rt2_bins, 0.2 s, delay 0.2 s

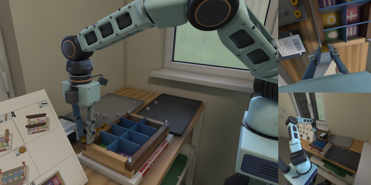R 542 276 884, 0 1 -100, -100 -5 0, 29. Base. Camera 128 668 1237, 45 -82 -35, -87 -49 2

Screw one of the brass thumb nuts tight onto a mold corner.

0 128 128 128 128 128 128 173 128 128 128
